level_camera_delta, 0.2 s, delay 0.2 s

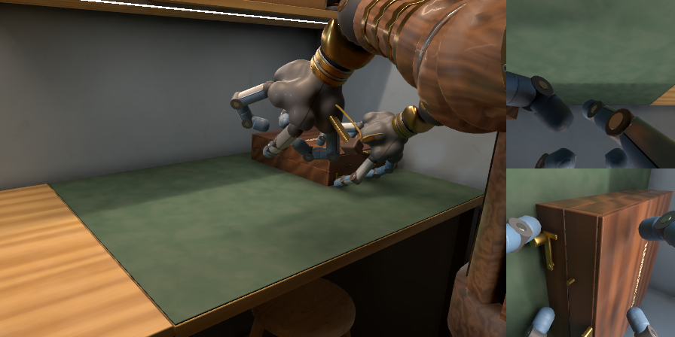R 249 257 1013, -47 57 67, 30 -61 73, 141, tips 0 -81 179, 79 0 179, 0 79 179, -79 0 179. L 37 165 694, -39 76 51, -23 46 -86, 15, tips 0 0 179, 34 0 132, 0 -34 132, -34 0 132. Base. Camera 324, 1 28 96, 100 -3 0

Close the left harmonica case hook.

R502497503500500500488t500503500i500500500m500500500r500499500 L500500500500500500501t500501499i500500500m500500500r500500500 B500500500
